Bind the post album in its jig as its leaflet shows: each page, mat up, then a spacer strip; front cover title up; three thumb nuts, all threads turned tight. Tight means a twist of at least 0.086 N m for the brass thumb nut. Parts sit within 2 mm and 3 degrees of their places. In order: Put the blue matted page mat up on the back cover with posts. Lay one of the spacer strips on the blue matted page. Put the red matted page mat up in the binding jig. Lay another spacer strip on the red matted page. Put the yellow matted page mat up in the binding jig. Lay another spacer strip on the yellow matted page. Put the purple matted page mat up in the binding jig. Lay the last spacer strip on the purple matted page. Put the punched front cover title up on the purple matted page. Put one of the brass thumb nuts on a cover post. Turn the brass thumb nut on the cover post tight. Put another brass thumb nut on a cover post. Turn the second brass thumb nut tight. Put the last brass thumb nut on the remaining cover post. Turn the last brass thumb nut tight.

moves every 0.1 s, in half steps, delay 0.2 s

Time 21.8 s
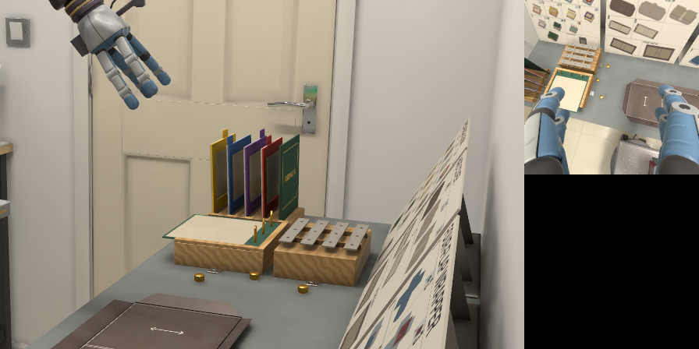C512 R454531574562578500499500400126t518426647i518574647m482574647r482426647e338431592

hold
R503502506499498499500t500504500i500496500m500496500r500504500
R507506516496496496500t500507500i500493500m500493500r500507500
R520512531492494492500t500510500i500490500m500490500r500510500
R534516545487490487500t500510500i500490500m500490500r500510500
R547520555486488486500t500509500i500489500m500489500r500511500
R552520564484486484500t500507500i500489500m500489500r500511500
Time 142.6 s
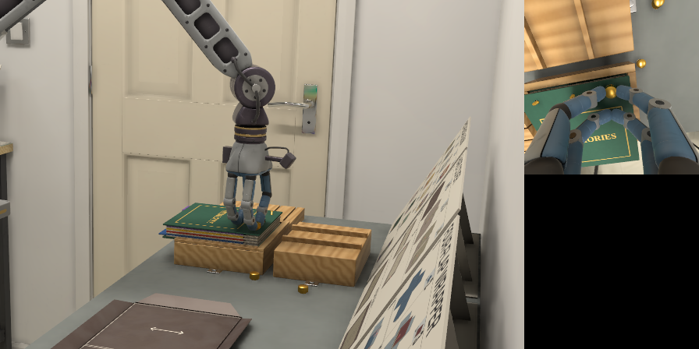C512 R496593613499600500449499414012t518485646i518514647m482505643r482494643e430465602

R508500506500570500500
R504500501
hold
hold
Rt500509497i500487496m500495498r500505498
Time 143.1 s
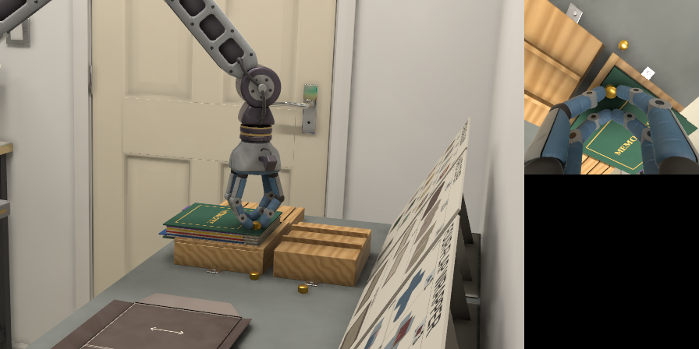C512 R498593615499600500408499461012t518486646i518514647m482505643r482494643e431467603

Rt500503499i500496499m500498499r500502499
Rt500499500i500501500m500501500r500499500
R499500499500492500500
R493498496500450500500t500499500m500501500r500499500
R489496491500406500500t500499500i500500499r500499500
R487494487501386499500t500497500i500502500m500503500r500497500
R490494484500382500500t500497500i500503500
R494494483500380500500i500503500m500503500r500497500
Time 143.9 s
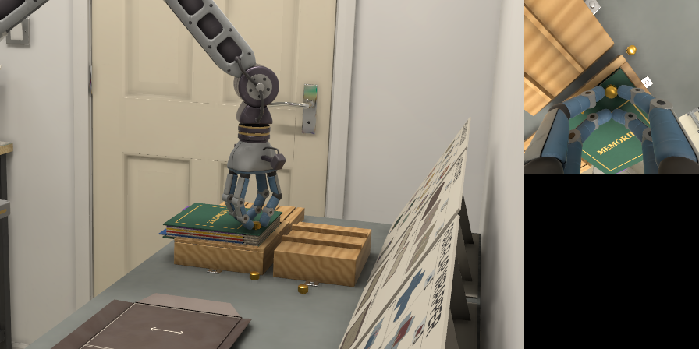C512 R497593614499600500427499431017t518484646i518516647m482507644r482492644e430466602

R497496483500380500500t500499500m500507502r500494502
R501496482500382500500m500507502r500493502
R506500483500382500500m500507502r500494502
R510500484500380500500m500505502r500496502
R513500487500380500500
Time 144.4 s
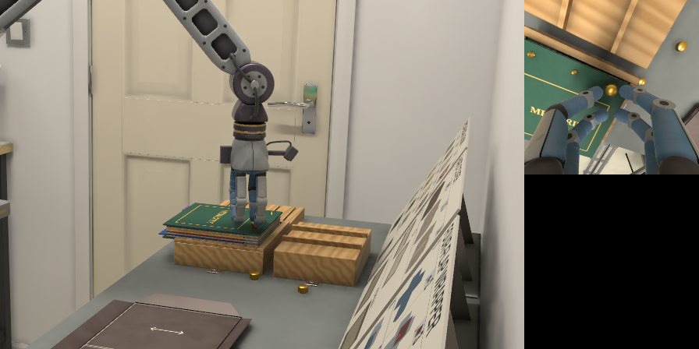C512 R496592609500600500530500404022t518481646i518519647m482514645r482486645e429464600

R516500490500380500500r500498501
R518500493500380500500
R520500497500380500500
R518500501500382500500
R517500506500382500500
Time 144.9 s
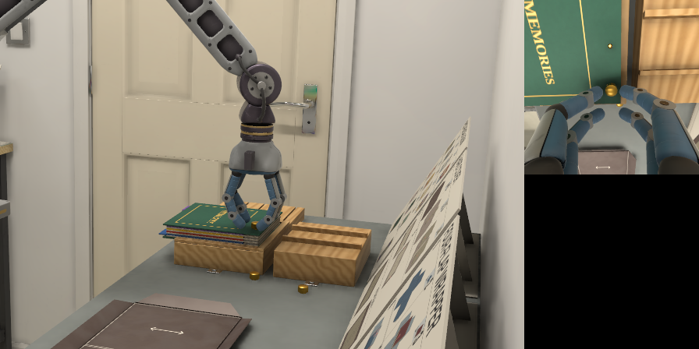C512 R499592606500600500599500485022t518481646i518519647m482518647r482481647e431466598

R516502510500380500500
R514502514500380500500
R510500516500380500500
R506498517500380500500
R501500518500382500500
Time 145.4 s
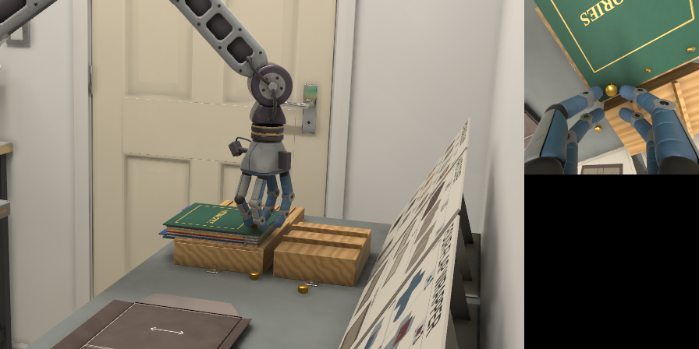C512 R504592608499600500556501583022t518481646i518519647m482518647r482481647e433469599

R499502518500382500500
R494504517500380500500
R490504516500380500500
R486506514500382500500
R484506510501382499500
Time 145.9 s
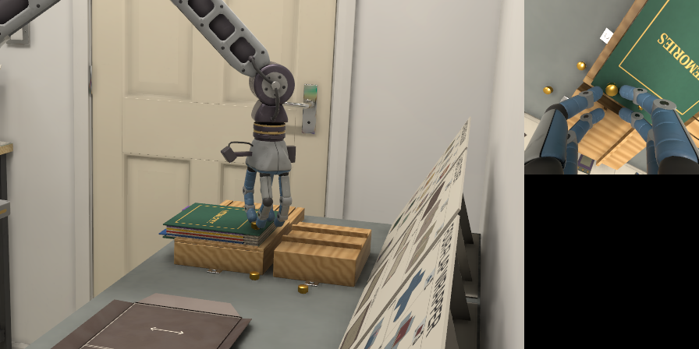C512 R504592612499600500461500592022t518481646i518519647m482518647r482481647e433469602

R484506507501388499500
R490502504500430500500
R497500503500474500500
hold
hold
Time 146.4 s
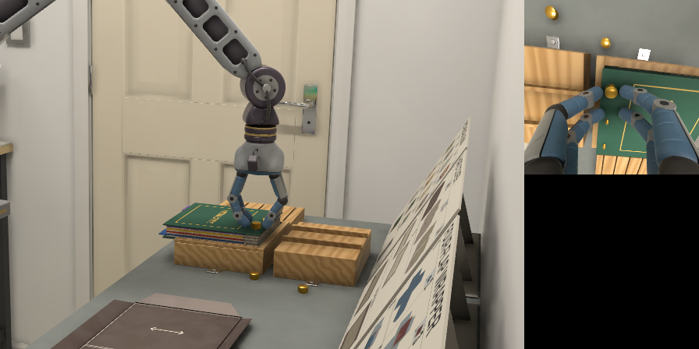C512 R501594615500600500400500509022t518481646i518519647m482518647r482481647e432468603

Rt500501500i500498500m500498500r500502500
Rt500505500i500494500m500495500r500505500
hold
Rt500505500i500494500m500495500r500506500
Rt501500500i500497499m500498499r500502499
R501500499500510500500t500504498i500491496m500493497r500507497
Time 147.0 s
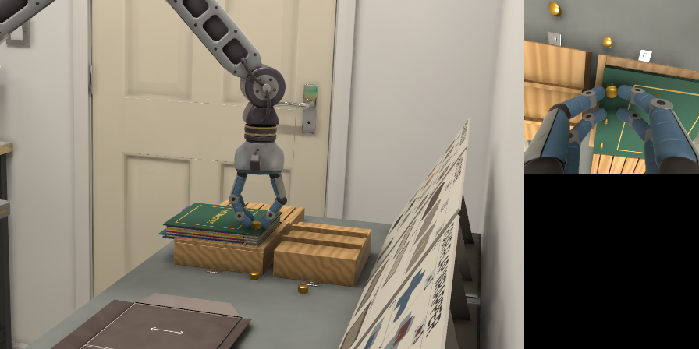C512 R501593615500600500400500507015t518485647i518516647m482514647r482485647e432468603

R508500497500550500500t500508496i500485493m500488494r500512494
R514502494500594500500t500511495i500483492m500486493r500514493
R516500490500614500500m500490496r500510496
R514500486500618500500t500511496i500483493m500492497r500508497
R511500483500620500500m500492497
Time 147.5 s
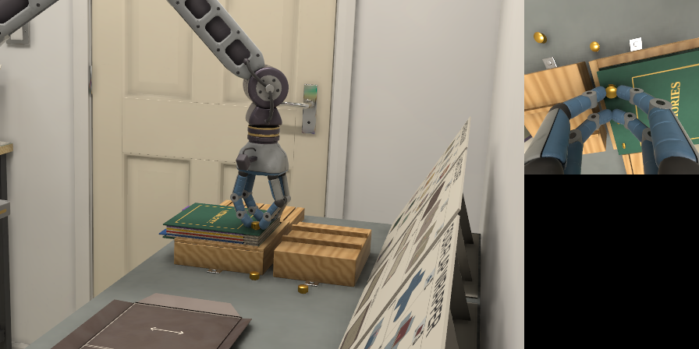C512 R503594614500600500414500552012t518486646i518514646m482506643r482494643e433469603

R507500482500620500500
R503500480500620500500
R499500479500618500500
R494500480500618500500
R492500483501620501500
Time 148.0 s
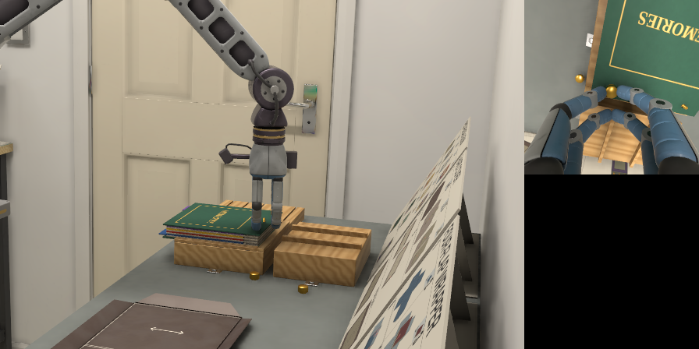C512 R505594610500600500509500600012t518486646i518515647m482506643r482494643e434470601

R489500486501620501500
R484500490500620500500
R482500493500620500500
R482500496500618500500
R482500501500618500500
